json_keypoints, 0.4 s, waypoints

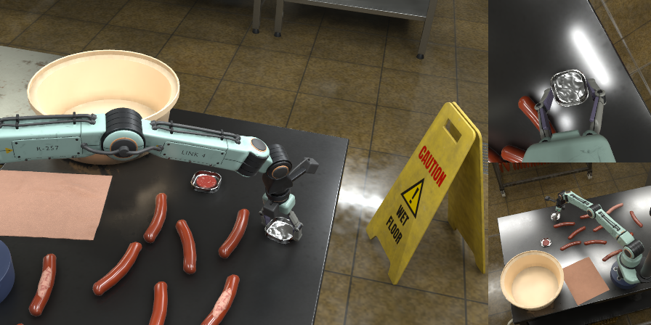R 285 -512 18, 25 -9 -96, -33 -94 0, 58. Camera -684 -618 906, 78 15 -60, 23 -97 5
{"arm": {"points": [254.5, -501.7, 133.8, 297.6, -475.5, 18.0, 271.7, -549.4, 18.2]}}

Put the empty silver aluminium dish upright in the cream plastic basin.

{"arm": {"points": [257.0, -498.1, 184.9, 299.5, -472.8, 69.1, 274.7, -544.6, 69.3]}}
